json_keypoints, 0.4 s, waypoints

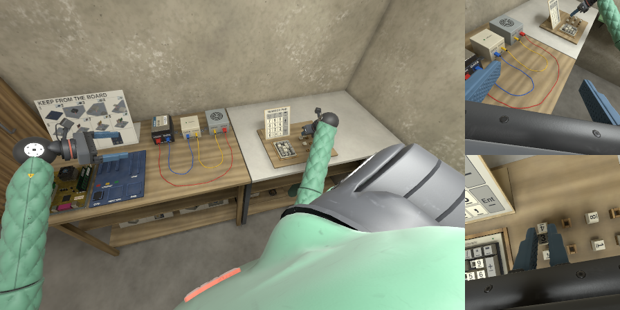R 512 -845 81, 49 -21 -85, -38 -92 0, 15. L 732 0 336, -1 -91 -42, -100 2 -1, 110. Base. Camera 124 -50 839, 51 -38 -77, -59 -81 0
{"right": {"points": [453.2, -820.0, 182.8, 519.2, -828.3, 81.3, 505.7, -860.9, 81.3]}, "left": {"points": [733.1, 109.5, 386.6, 666.7, 1.5, 335.9, 796.7, -0.6, 337.0]}, "base": [0.0, 0.0, 0.000]}

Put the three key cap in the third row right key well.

{"right": {"points": [446.7, -721.0, 186.1, 511.6, -731.7, 84.6, 500.4, -758.8, 84.6]}, "left": {"points": [732.9, 110.7, 386.8, 666.7, 2.6, 336.1, 796.6, 0.6, 337.3]}, "base": [0.0, -0.1, 0.000]}
